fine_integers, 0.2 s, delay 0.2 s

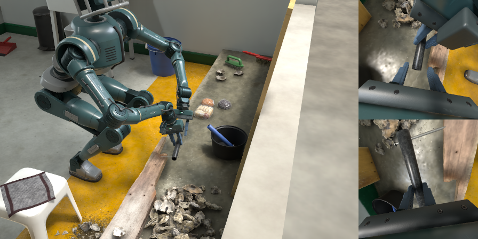R 464 -61 326, 29 6 -95, -94 -16 -30, 23. L 450 15 331, 9 -56 -82, -99 -17 0, 47. Camera 943 -1464 1453, -27 79 -55, 94 33 2
46376,-6141,32555,-22087,18693,-2775,2350,44951,1481,33094,20440,-17278,6408,4742

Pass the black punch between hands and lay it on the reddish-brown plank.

46379,-6154,32562,-22088,18694,-2781,5,45195,143,32594,20411,-17356,6358,42
